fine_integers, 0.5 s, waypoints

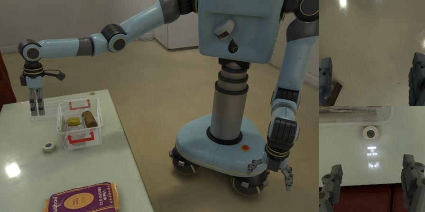R 630 -612 612, 7 -7 -100, 73 69 1, 84. L 473 241 467, -16 0 -99, 0 100 0, 104. Camera 1190 190 1124, -77 -38 -51, -44 90 -1
63000,-61223,61243,12076,28001,-511,8425,47315,24066,46742,-4,-29804,33,10400

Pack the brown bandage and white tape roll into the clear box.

62863,-61197,51864,12090,28082,-647,8429,44668,24123,34354,-14,-28871,65,10400
